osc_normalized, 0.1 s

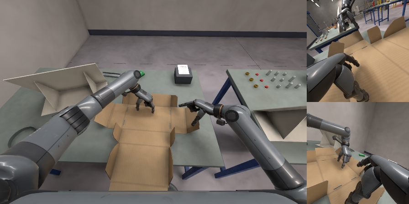R 471 -181 114, 0 53 -85, 86 44 27, 68, tips 17 -11 123, 29 104 124, 6 44 75, -13 41 66. L 561 48 25, -26 4 -96, 10 99 2, 54, tips 17 2 123, 28 -94 125, 6 -44 75, -13 -40 67. Base. Head 0 52. Camera 126 -1 659, 61 0 -79, 0 -100 0

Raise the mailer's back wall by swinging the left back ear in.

[-0.055, 0.010, -0.015, 0.072, 0.031, -0.059, -0.42, 0.000, 0.000, 0.000, 0.000, 0.000, 0.000, 0.000, 0.000, 0.000, 0.000, 0.000, 0.000, 0.003, -0.003, 0.001, 0.003, -0.006, -0.002, -0.12, 0.000, 0.000, 0.000, 0.000, 0.000, 0.000, 0.000, 0.000, 0.000, 0.000, 0.000, 0.000, 0.000, 0.000, 0.000, 0.000, 0.000]
